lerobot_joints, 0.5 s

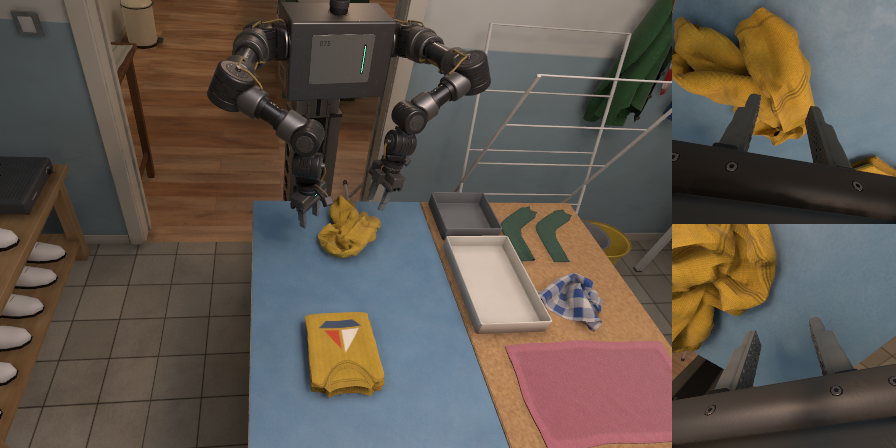R joints 98 26 -115 89 -64 13 116, 561 -202 938, -4 11 -99, 61 -79 -11, 51. L joints 101 8 -117 94 -51 5 102, 539 21 952, 9 -22 -97, 96 26 3, 47. Torso joints 780. Base. Camera 1533 -527 1889, -67 29 -68, 29 95 11
{"right_j1.pos": 98.1, "right_j2.pos": 25.6, "right_j3.pos": -115.1, "right_j4.pos": 88.8, "right_j5.pos": -63.9, "right_j6.pos": 12.6, "right_j7.pos": 116.2, "right_grip.pos": 46, "left_j1.pos": 101.2, "left_j2.pos": 8.3, "left_j3.pos": -116.9, "left_j4.pos": 94.5, "left_j5.pos": -51.1, "left_j6.pos": 4.6, "left_j7.pos": 102.4, "left_grip.pos": 43, "t1.pos": 779.9, "forward.pos": 0.0, "left.pos": 0.0, "turn_left.pos": 0.0}

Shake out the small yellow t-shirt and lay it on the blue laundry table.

{"right_j1.pos": 93.0, "right_j2.pos": 27.2, "right_j3.pos": -110.3, "right_j4.pos": 89.0, "right_j5.pos": -63.2, "right_j6.pos": 9.1, "right_j7.pos": 136.5, "right_grip.pos": 39, "left_j1.pos": 98.4, "left_j2.pos": 6.4, "left_j3.pos": -115.9, "left_j4.pos": 93.1, "left_j5.pos": -50.3, "left_j6.pos": -0.7, "left_j7.pos": 115.1, "left_grip.pos": 34, "t1.pos": 778.7, "forward.pos": 0.1, "left.pos": 0.0, "turn_left.pos": 0.0}
